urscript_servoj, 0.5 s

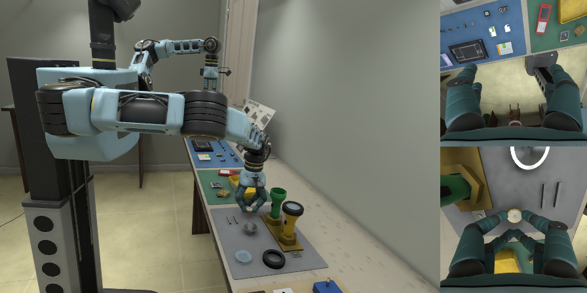R joints 94 7 -117 73 102 -67 -124, 504 -10 29, 0 0 -100, -99 -11 0, 19, tips 19 -16 130, 19 19 130, -19 6 130, -19 -5 130. L joints 22 120 -6 110 -57 97 -75, 345 424 323, 0 0 -100, 0 -100 0, 112, tips 19 66 131, 19 -66 131, -19 -66 131, -19 66 131. Torso joints 723. Base. Camera 364 -744 467, 4 95 -31, 100 -2 7
servoj([1.6389, 0.1280, -2.0335, 1.2701, 1.7832, -1.1629, -2.1718]) # right
rq_move(212) # right
set_thumb([0.019, -0.016, 0.130]) # right
set_index([0.019, 0.019, 0.130]) # right
set_middle([-0.019, 0.006, 0.130]) # right
set_ring([-0.019, -0.005, 0.130]) # right
servoj([0.3848, 2.0953, -0.1001, 1.9218, -0.9996, 1.6863, -1.3154]) # left
rq_move(0) # left
set_thumb([0.019, 0.066, 0.131]) # left
set_index([0.019, -0.066, 0.131]) # left
set_middle([-0.019, -0.066, 0.131]) # left
set_ring([-0.019, 0.066, 0.131]) # left
set_torso([0.723])
set_base([0.000, 0.000, 0.0000])

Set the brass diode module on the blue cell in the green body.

servoj([1.8089, 0.1581, -1.9425, 1.1840, 1.9197, -1.3604, -2.1865]) # right
rq_move(246) # right
set_thumb([0.019, -0.008, 0.128]) # right
set_index([0.019, 0.007, 0.126]) # right
set_middle([-0.019, -0.007, 0.124]) # right
set_ring([-0.019, 0.007, 0.125]) # right
servoj([0.3828, 2.0948, -0.0992, 1.9209, -1.0001, 1.6859, -1.3156]) # left
set_base([0.000, 0.000, -0.0002])
